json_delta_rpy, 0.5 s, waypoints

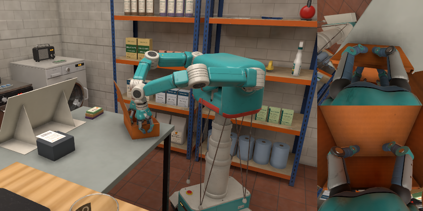R 531 -111 816, 0 -6 -100, 64 -77 5, 71, tips 0 -39 122, 43 0 121, 0 45 123, -45 0 123. L 549 98 842, -14 1 -99, 76 64 -10, 11, tips 0 15 122, 16 0 122, 0 -9 119, -9 0 120. Base. Camera 976 1266 1424, -37 -87 -34, -92 39 2

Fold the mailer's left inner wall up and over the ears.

{"right": {"position": {"x": -6.5, "y": 8.0, "z": 77.4}, "rotation": {"roll": -1.6, "pitch": 0.9, "yaw": 1.9}, "grip": 1.00, "thumb": {"thumb_x": 0.0, "thumb_y": -37.3, "thumb_z": -0.3}, "index": {"index_x": 33.2, "index_y": 0.0, "index_z": -1.4}, "middle": {"middle_x": 0.0, "middle_y": 31.1, "middle_z": -2.7}, "ring": {"ring_x": -32.3, "ring_y": 0.0, "ring_z": -2.7}}, "left": {"position": {"x": 1.1, "y": 0.6, "z": 0.4}, "rotation": {"roll": 0.2, "pitch": 0.0, "yaw": 0.0}, "grip": 0.00, "thumb": {"thumb_x": 0.0, "thumb_y": -26.6, "thumb_z": -19.3}, "index": {"index_x": -38.4, "index_y": 0.0, "index_z": -33.7}, "middle": {"middle_x": 0.0, "middle_y": 30.5, "middle_z": -27.7}, "ring": {"ring_x": 32.4, "ring_y": 0.0, "ring_z": -30.7}}}
